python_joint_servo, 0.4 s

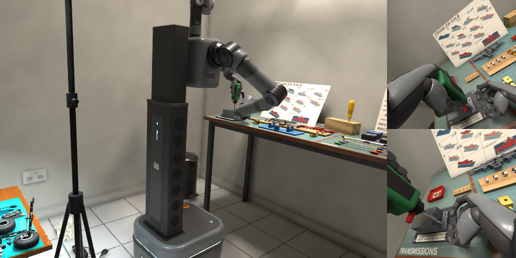R joints 28 50 -72 111 -9 -25 146, 491 33 844, 2 88 -47, 95 -17 -27, 6, tips 17 30 108, 25 62 109, 6 44 74, -13 40 67. L joints 72 64 -68 123 -130 78 -98, 498 68 978, 6 -4 -100, -100 -5 -6, 35, tips 18 -18 123, 26 -70 124, 6 -69 124, -16 -87 121. Torso joints 661. Base. Camera -979 -1182 1135, 65 73 -21, 75 -66 5
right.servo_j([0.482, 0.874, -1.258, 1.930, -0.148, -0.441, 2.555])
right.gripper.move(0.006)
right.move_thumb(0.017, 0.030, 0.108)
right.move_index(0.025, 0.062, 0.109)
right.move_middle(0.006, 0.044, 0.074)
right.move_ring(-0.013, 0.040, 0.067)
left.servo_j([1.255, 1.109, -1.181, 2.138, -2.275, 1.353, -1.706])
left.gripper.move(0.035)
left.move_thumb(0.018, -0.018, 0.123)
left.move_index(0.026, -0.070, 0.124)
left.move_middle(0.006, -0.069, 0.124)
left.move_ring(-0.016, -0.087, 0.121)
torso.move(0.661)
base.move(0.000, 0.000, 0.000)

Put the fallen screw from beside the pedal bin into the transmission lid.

right.servo_j([0.487, 0.886, -1.258, 1.945, -0.141, -0.445, 2.554])
right.gripper.move(0.007)
right.move_middle(0.006, 0.044, 0.075)
left.servo_j([1.267, 1.115, -1.169, 2.139, -2.254, 1.363, -1.714])
left.gripper.move(0.020)
left.move_thumb(0.022, -0.055, 0.111)
left.move_index(0.024, -0.046, 0.116)
left.move_middle(0.006, -0.055, 0.119)
